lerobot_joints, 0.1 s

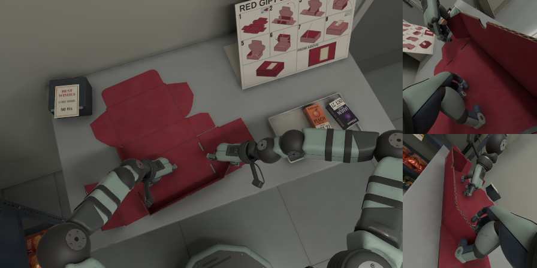R joints 88 58 69 116 26 12 -94, 460 -143 41, 7 7 -100, 63 77 10, 27, tips 13 12 90, 13 67 91, 5 37 62, -9 34 55. L joints 104 13 38 84 14 -18 -87, 505 46 4, -3 17 -99, -19 97 17, 26, tips 13 -12 91, 14 -64 90, 5 -37 63, -9 -34 55. Torso joints 782. Base. Camera 239 54 1038, 31 -17 -93, -44 -90 2
{"right_j1.pos": 88.2, "right_j2.pos": 58.1, "right_j3.pos": 69.0, "right_j4.pos": 115.8, "right_j5.pos": 26.4, "right_j6.pos": 11.5, "right_j7.pos": -93.6, "right_grip.pos": 33, "right_thumb_x.pos": 12.8, "right_thumb_y.pos": 12.5, "right_thumb_z.pos": 90.2, "right_index_x.pos": 13.4, "right_index_y.pos": 67.1, "right_index_z.pos": 91.4, "right_middle_x.pos": 5.3, "right_middle_y.pos": 36.7, "right_middle_z.pos": 62.2, "right_ring_x.pos": -8.6, "right_ring_y.pos": 33.7, "right_ring_z.pos": 55.5, "left_j1.pos": 103.7, "left_j2.pos": 12.9, "left_j3.pos": 38.2, "left_j4.pos": 84.4, "left_j5.pos": 13.8, "left_j6.pos": -18.4, "left_j7.pos": -87.1, "left_grip.pos": 32, "left_thumb_x.pos": 13.1, "left_thumb_y.pos": -12.1, "left_thumb_z.pos": 90.8, "left_index_x.pos": 13.5, "left_index_y.pos": -64.3, "left_index_z.pos": 90.4, "left_middle_x.pos": 5.3, "left_middle_y.pos": -36.7, "left_middle_z.pos": 62.5, "left_ring_x.pos": -8.6, "left_ring_y.pos": -34.0, "left_ring_z.pos": 55.3, "t1.pos": 782.2, "forward.pos": 0.0, "left.pos": 0.0, "turn_left.pos": 0.0}

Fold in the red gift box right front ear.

{"right_j1.pos": 88.3, "right_j2.pos": 57.4, "right_j3.pos": 69.1, "right_j4.pos": 115.1, "right_j5.pos": 26.5, "right_j6.pos": 11.2, "right_j7.pos": -93.3, "right_grip.pos": 32, "right_thumb_x.pos": 13.8, "right_thumb_y.pos": 13.4, "right_thumb_z.pos": 90.3, "right_index_x.pos": 13.4, "right_index_y.pos": 67.0, "right_index_z.pos": 91.4, "right_middle_x.pos": 5.3, "right_middle_y.pos": 36.3, "right_middle_z.pos": 62.3, "right_ring_x.pos": -8.6, "right_ring_y.pos": 33.7, "right_ring_z.pos": 55.8, "left_j1.pos": 102.8, "left_j2.pos": 12.0, "left_j3.pos": 37.6, "left_j4.pos": 83.2, "left_j5.pos": 14.5, "left_j6.pos": -18.6, "left_j7.pos": -87.1, "left_grip.pos": 40, "left_thumb_x.pos": 13.1, "left_thumb_y.pos": -11.3, "left_thumb_z.pos": 90.8, "left_index_x.pos": 11.5, "left_index_y.pos": -76.7, "left_index_z.pos": 95.3, "left_middle_x.pos": 5.3, "left_middle_y.pos": -36.7, "left_middle_z.pos": 62.9, "left_ring_x.pos": -8.6, "left_ring_y.pos": -34.0, "left_ring_z.pos": 55.4, "t1.pos": 781.5, "forward.pos": 0.0, "left.pos": 0.1, "turn_left.pos": 0.0}
